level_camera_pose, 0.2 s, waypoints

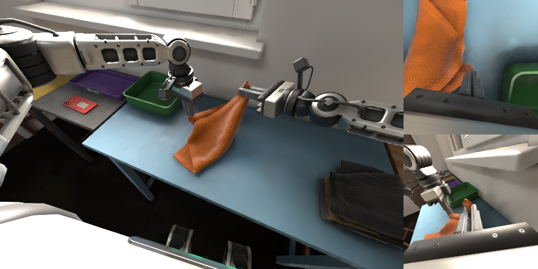R 128 281 392, -70 24 67, 69 0 72, 5. L -41 373 395, 11 99 -2, -74 10 66, 2. Base. Head 14 52. Camera 1233, 0 78 62, 100 0 0
R532570348430524567569500572005 L490593349511599498426510566002 B500500500 E500500

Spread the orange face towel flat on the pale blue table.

R539563343427526563565500576000 L492581349516599502443508582003
